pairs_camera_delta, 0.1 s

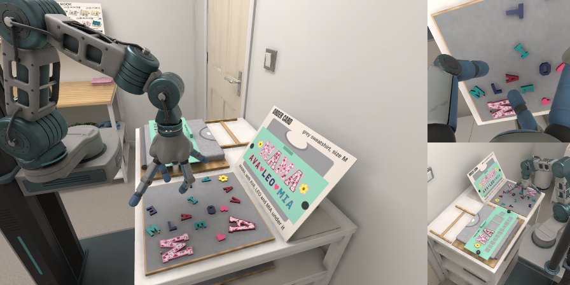R -110 112 620, -2 87 50, 74 35 -57, 45, tips 0 -32 157, 124 0 138, 0 32 157, -124 0 138. Base. Camera 507, 2 -87 -49

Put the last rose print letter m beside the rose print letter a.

position x=+11 y=+43 z=-52 rotation rx=-0.6 ry=+10.6 rz=+5.5 grip=-1 thumb thumb_x=+0 thumb_y=+0 thumb_z=+0 index index_x=+0 index_y=+0 index_z=+0 middle middle_x=+0 middle_y=+0 middle_z=+0 ring ring_x=+0 ring_y=+0 ring_z=+1 | base forward=+0 left=+0 turn_left=+0.0
